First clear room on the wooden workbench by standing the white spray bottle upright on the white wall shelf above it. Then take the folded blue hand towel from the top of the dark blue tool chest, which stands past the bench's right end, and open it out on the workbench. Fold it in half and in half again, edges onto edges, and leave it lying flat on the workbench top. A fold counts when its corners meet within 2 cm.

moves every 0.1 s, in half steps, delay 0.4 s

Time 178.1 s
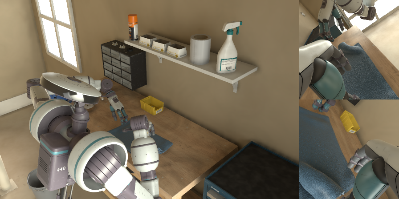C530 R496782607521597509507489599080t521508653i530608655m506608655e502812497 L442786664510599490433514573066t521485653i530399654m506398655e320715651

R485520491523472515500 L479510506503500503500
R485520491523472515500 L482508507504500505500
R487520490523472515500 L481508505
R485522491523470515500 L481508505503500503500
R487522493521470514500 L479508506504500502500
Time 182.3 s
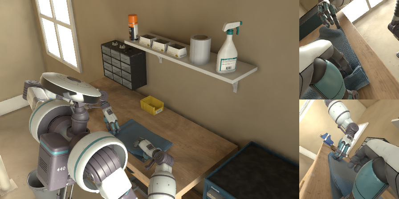C530 R481804604466577554459436565079t522508653i530608655m506608655e501815454 L428810666503600497432504573041t522474653i529413655m506412654e317717649

L505502496t500495500m500505500
L503502497t500495500i500505500m500505500e501496502
L503502497t500495500i500505500m500505500e501496502
Rt501493500 L503502497t500495500i500505500m500505500e501496502
L503502497t500495500i500506500m500505500
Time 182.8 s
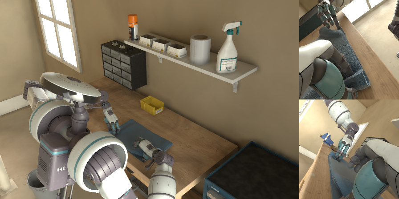C530 R481804604466577554459436565079t522509653i530608655m506608655e501814454 L429810665503600497432504573027t521468653i529422655m506420654e317718649

L502502499t500494500i500506500m500505500
Lt500494500i500507500m500505500
Lt500493499i500508499m500506499
Rt501493499 Lt500497499i500509498m500507499
Rt501492499 Li500504499m500507499
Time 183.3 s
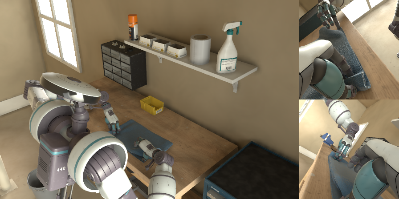C530 R481804604466577554459436565079t522509654i530608655m506608655e501815454 L430810664503600497432504573015t521462654i529428655m506426655e318717650

Lt500493498i500505498m500502499
Lt501487497i500508497m500502498
Rt500492499 Lt501483496i500511496m501503497
Lt501482496
hold
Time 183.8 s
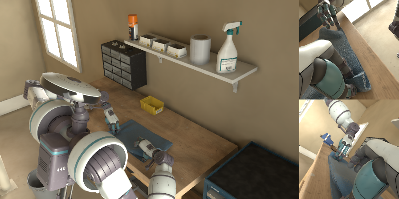C530 R481804604466577554459436565079t522508653i530608655m506608655e501815454 L430810664503600497432504573010t521463654i529433656m505432655e318717650

Li499512496
Lt501484495m500505498
L498500501
L498496501
Rt500493500 L497494505
L493494508
L490494510
L490496510
L489498512
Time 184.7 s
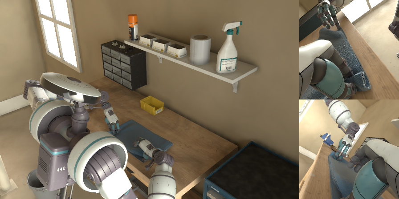C530 R481804604466577554459436565080t521508653i530608655m506608655e501815454 L430809664502600497432504573007t521459654i529433656m506431655e317717649

L490500513
L492500512
L492500509
hold
hold
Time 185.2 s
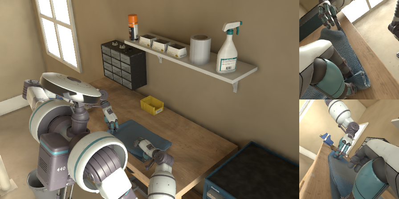C530 R481804604466577554459436565080t521508653i530608655m506608655e501815454 L428808666503600498432504573007t521459654i529433656m506431655e316716649

hold
hold
hold
hold
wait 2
R502504499
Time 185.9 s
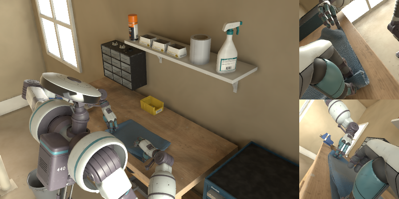C530 R481804604466577554459436565080t521508653i530608655m506608655e501815454 L426808668502600497432504573007t521459654i529433656m506431655e316716649

R502504496
R502504493
R501504492
R502502490
R502500490
R504494492
R509488492
R526486487t501495500
R539488481t501500500
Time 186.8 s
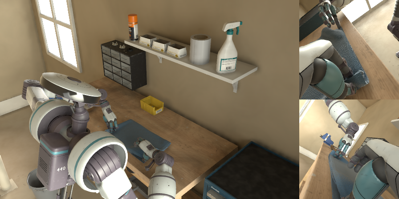C530 R481804602466577554459436564080t521507653i530608655m506608655e501814452 L426808668502600497432504573007t521459654i529433656m506431655e316716649

R542492482t500505500
R534494485t500506500
R521498491
R507500497 L498502501
hold
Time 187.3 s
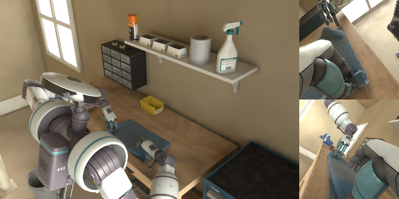C530 R486802599466577554459436565086t522501653i530608655m506608655e503813450 L426808668503600497432504573007t521459654i529433656m506431655e316716649

hold
hold
hold
hold
R498502501
hold
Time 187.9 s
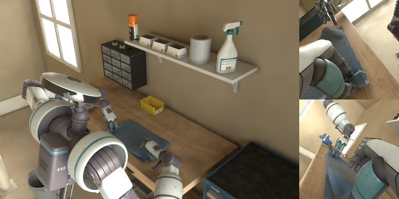C530 R490801597466576554459436564081t522507653i530608655m506608655e506811448 L426808668502600498432503573007t521459654i529433656m506431655e316716649

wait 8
L498500501t501486496i500510496m500504498
R501500502 L498500504t501497498i501498499m500493500
R504500505501500502500 L497500505t500513500i500482501m500485500
R508500507501502502500 L495500507t500521499i500474499m500480499
R508502507501502502500 L492500506t500522499i500476498m500483499
R508500507503502500500 L492498506t500511499i500486498m500486500
R506500508503502500500 L491498508t500503500
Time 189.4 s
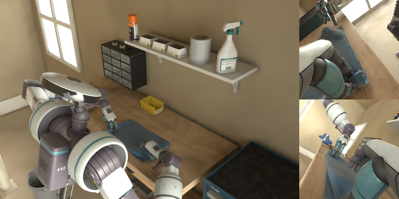C530 R490801597466576554459436564081t522507653i530608655m506608655e506811449 L426808668502600498432503573011t521460653i530430656m506427655e316716649

R506500508501504502500 L492500509i500499501m500496501
R508500507501504502500 L490500510
R508502507 L489498512i500501500
R508500507503502500500 L487498513
R508500507 L487498513
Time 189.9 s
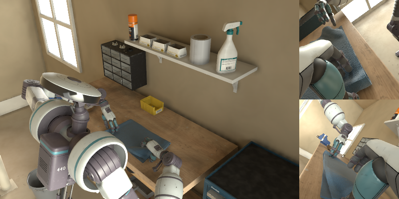C530 R492801599466575556460434564081t522507653i530608655m506608655e505812449 L425808670503600498432503573056t521481653i530403654m506404654e315715648

R508502507501502502500 L487498513
R509502508503502503500 L487498516
R506502508 L487498516
R508500507503502500500 L490496513
R508500507503504500500 L501482514
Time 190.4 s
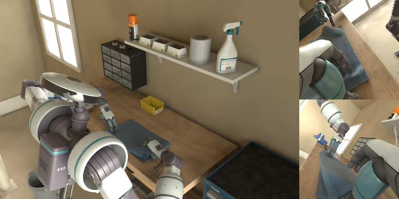C530 R494801601466574558462433564081t522507653i530608655m506608655e504812450 L421807673503600498432504573056t521480653i530404655m506403655e314715648

R508502507e488506504 L516466513
R506502508501502502500 L536446512
R506500508501502502500 L552438510500498500500
R506500508503504500500 L571450499500494500500
R505500509 L588468488501490502500
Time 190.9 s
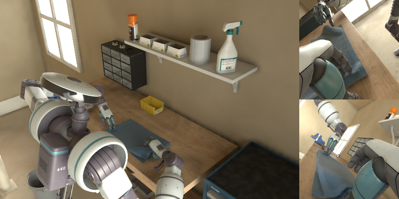C530 R496801603466572560465431563081t522507653i530608655m506608655e503813451 L419806676503600497432504573056t521480653i530404655m506403655e314715647

R505502509 L601488475501486502500e552508530
R506500511501502502500 L607498470501484502500e554512528
R508502509 L612502466500482500500e559514529
R506502508501504502500 L612506464500482500500
R506500508 L610504465502480499500
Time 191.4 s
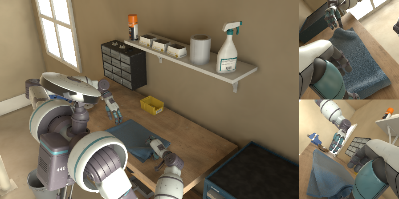C530 R498801605467571562467430563081t522507653i530608655m506608655e502814453 L434794677502600498429503571056t521480653i530404655m506403655e321716651

R503500507503502500500 L610504465502480499500
R505500509503502500500 L610504465502482499500
R505502509 L610506465503482500500e579512524
R506500511501504502500 L600514468503484500500e576510521
R505500509 L587522471502488499500e569510516
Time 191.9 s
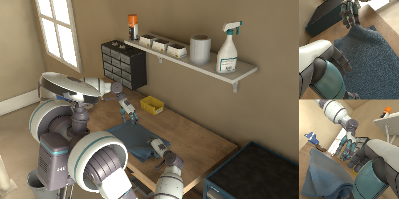C530 R499802607468570563469429563081t522507653i530608655m506608655e501815455 L464794668500600499418501558056t521480653i530404655m506403655e340721660

R503502507503502500500 L563538473e553520508
R505500506503502500500 L545544476500496497500
R504502505 L527544483
R504502505 L517532489
L509514495
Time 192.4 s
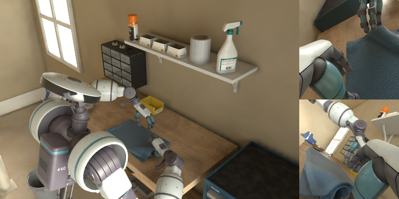C530 R501802610469569565470428562081t522507653i530608655m506608655e500815457 L488798659499600500412500547056t521480653i530404655m506403655e359725664

hold
hold
hold
L500500500
Rt499502500i500498500m500498500 L500502500
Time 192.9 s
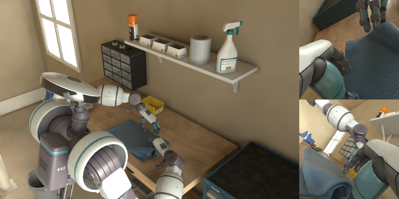C530 R502802611469568566471427562081t522507653i530608655m506608655e500815457 L494805656500600500411500546056t521480653i530404655m506403655e363728664

R498500501t499506500i500494500m500495500 L500508500
Rt500509500i500491500m500492500 L500514500
R496502501t500511500i500490500m500490500 L500516500
R496504501t500511500i500489500m500489500 L500514500
R496504501t500510500i500495500m500495500 L500512500
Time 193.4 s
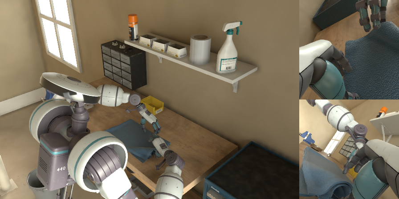C530 R502802611469568566471427562076t521509653i530606655m506606655e500815457 L494806656500600500411500546056t521480653i530404655m506403655e363728664

R496502501t500502500i500495500m500495500 L500508500
R496502501t500502500i500497500m500497500 L500506500
R494502502t500499500i500499500m500499500 L500504500
R493502503t500505500i500497500m500499500 L500504500
R488502504500498500500t500502500i500499500m500499500 Lm500501499
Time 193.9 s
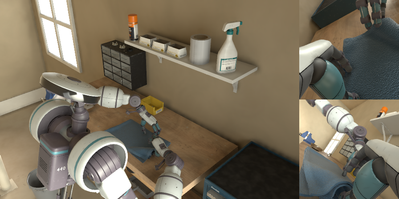C530 R501803611469568566471427562050t522523653i530593655m506594655e499816457 L494809656500600500411500546056t521480653i530404655m506403655e363730664

R483502504500496500500t500502500i500498500
R478500505500494500500i500501500
R474500506500492500500 Li500499500
R475500507500492500500
R475502504
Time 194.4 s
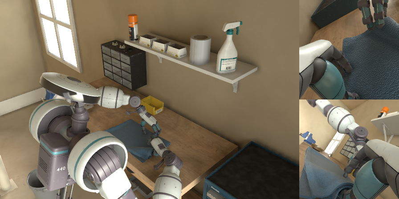C530 R498803612469568566471427562045t522525653i530590655m506591655e498816458 L494810656500600500411500546056t521480653i530404654m506404654e363730664

R476500502 Lm500500501
R473500499500498500500
R475500497
R478502495500496500500
R480502491500492500500
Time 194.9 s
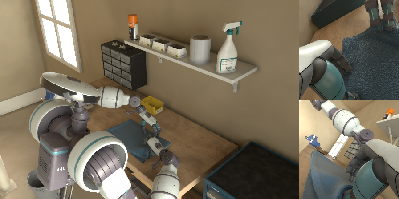C530 R492803613465568564468427560045t521526653i530591655m506591655e497817460 L494810656500600500411500546056t521480653i530404654m506404654e363730664

R482502487500488500500
R483502485500486500500
R485504484501486502500
R485504481500488500500
R486504480500490500500 Li500499501
